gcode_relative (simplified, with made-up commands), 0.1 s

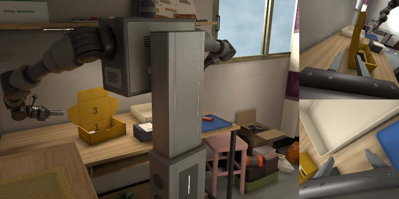R 341 -396 108, 40 11 -91, -48 -82 -31, 92. L 601 214 171, -1 -97 -25, -100 0 2, 38. Base. Camera -725 619 593, 75 -60 -27, -63 -78 -3

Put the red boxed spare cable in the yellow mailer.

T1 G91 G1 X-11.4 Y-29.4 Z-1.8 A-1.0 B1.1 C-5.0 S92.3
